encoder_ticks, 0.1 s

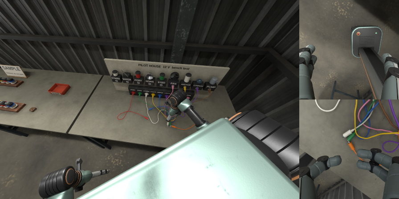R joints -11 25 120 25 -109 85, 336 -328 132, -5 -2 -100, 30 -95 1, 26, tips 0 -22 130, 12 21 131, -12 21 130. L joints -33 7 139 7 -105 91, 228 244 133, 0 -1 -100, -9 -100 1, 126, tips 0 75 145, 12 -74 147, -12 -74 147. Torso joints 906. Base. Head -26 53. Camera 112 -38 799, 54 -26 -80, -44 -90 0
1926,2335,3409,2333,803,3015,26,0,-22,130,12,21,131,-12,21,130,1670,2129,3625,2127,851,3080,126,0,75,145,12,-74,147,-12,-74,147,906,0,0,2048,1754,2655

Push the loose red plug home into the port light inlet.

1925,2334,3411,2331,801,3015,26,0,-22,130,12,22,131,-12,21,131,1668,2133,3626,2131,853,3084,126,0,75,145,12,-74,147,-12,-74,147,906,22,13,2111,1754,2655
